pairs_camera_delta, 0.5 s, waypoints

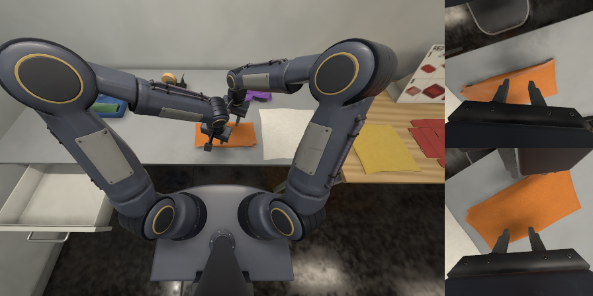R 44 -124 691, -6 49 87, -93 -35 13, 40. L -25 -38 647, -3 30 95, -93 -37 9, 40. Base. Head 0 63. Camera 1488, 0 -45 -89

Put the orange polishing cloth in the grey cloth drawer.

R: position x=-39 y=-26 z=+27 rotation rx=-4.8 ry=-9.5 rz=-22.4 | L: position x=+36 y=+4 z=+12 rotation rx=-1.3 ry=-6.7 rz=-23.4 | base forward=+0 left=+0 turn_left=+0.0
